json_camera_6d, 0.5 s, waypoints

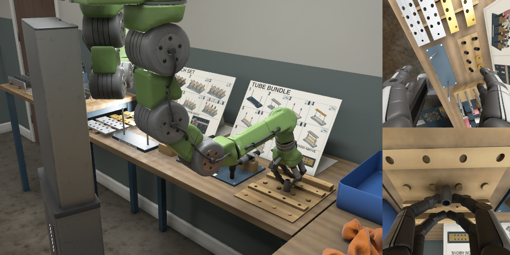R 338 177 1321, 25 79 56, -71 -24 66, 19, tips 19 -17 146, 18 18 146, -18 7 143, -18 -6 143. L -255 -159 1716, 0 93 36, 92 -14 37, 126, tips 18 74 147, 18 -74 147, -18 -74 147, -18 74 147. Base. Camera 1529, 0 -93 -35
{"right": {"position": [0.338, 0.177, 1.321], "rotation": [-0.658, 0.561, -0.503, -0.711, -0.243, 0.660], "gripper": 0.019, "thumb": [0.019, -0.017, 0.146], "index": [0.018, 0.018, 0.146], "middle": [-0.018, 0.007, 0.143], "ring": [-0.018, -0.006, 0.143]}, "left": {"position": [-0.255, -0.159, 1.716], "rotation": [-0.395, -0.326, 0.859, 0.919, -0.142, 0.369], "gripper": 0.126, "thumb": [0.018, 0.074, 0.147], "index": [0.018, -0.074, 0.147], "middle": [-0.018, -0.074, 0.147], "ring": [-0.018, 0.074, 0.147]}, "base": [0.000, 0.000, 0.000]}

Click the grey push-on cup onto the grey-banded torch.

{"right": {"position": [0.328, 0.085, 1.291], "rotation": [-0.658, 0.561, -0.503, -0.711, -0.244, 0.659], "gripper": 0.004, "thumb": [0.019, -0.009, 0.144], "index": [0.018, 0.005, 0.142], "middle": [-0.018, 0.005, 0.142], "ring": [-0.018, -0.005, 0.142]}, "left": {"position": [-0.256, -0.158, 1.716], "rotation": [-0.395, -0.326, 0.859, 0.919, -0.142, 0.369], "gripper": 0.126, "thumb": [0.018, 0.074, 0.147], "index": [0.018, -0.074, 0.147], "middle": [-0.018, -0.074, 0.147], "ring": [-0.018, 0.074, 0.147]}, "base": [0.000, 0.000, 0.000]}
